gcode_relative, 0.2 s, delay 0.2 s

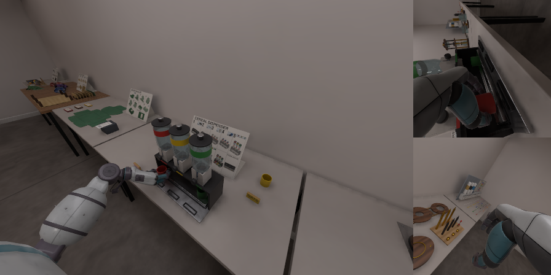R 103 -796 487, 0 -26 -97, 0 -97 26, 67, tips 21 14 153, 30 102 155, 5 102 155. L 592 486 77, 87 -1 -49, 2 100 0, 49, tips 22 -21 153, 30 -91 155, 5 -91 155. Base. Camera 194 35 688, 76 33 -56, 39 -92 0

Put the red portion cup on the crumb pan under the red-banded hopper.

T1 G91 G1 X0.0 Y0.0 Z0.0 A0.0 B0.0 C0.0 S67.7
T2 G91 G1 X10.3 Y-3.2 Z-1.3 A0.0 B0.0 C0.0 S34.5
